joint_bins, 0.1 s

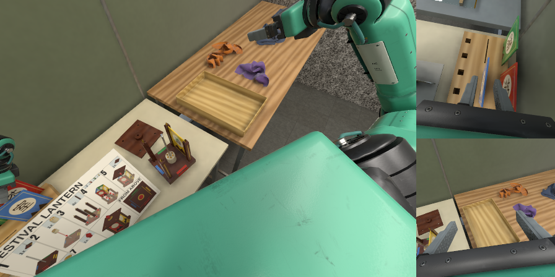R joints 16 71 23 142 -115 89 26, 469 -399 594, 85 0 -53, 14 -97 22, 110. L joints 88 51 -119 82 -106 93 152, 566 525 214, -28 55 -79, 89 46 0, 30. Torso joints 783. Base. Camera 116 -33 800, 48 -25 -84, -46 -89 0

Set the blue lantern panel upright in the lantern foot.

128 128 128 128 128 128 128 255 124 127 128 125 127 124 128 70 128 128 128 128
